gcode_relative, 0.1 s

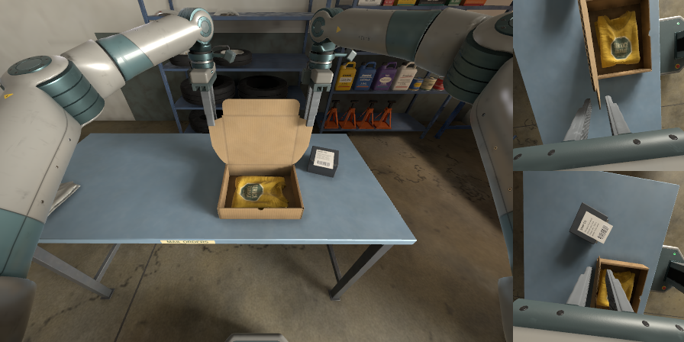R 742 -180 269, -1 0 -100, -100 0 1, 31. L 744 156 269, -1 0 -100, -100 1 1, 31. Base. Head 0 42. Camera 141 0 576, 74 0 -67, 0 -100 0

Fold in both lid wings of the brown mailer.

T1 G91 G1 X-0.4 Y-0.4 Z-6.9
T2 G91 G1 X-0.1 Y0.0 Z-6.9
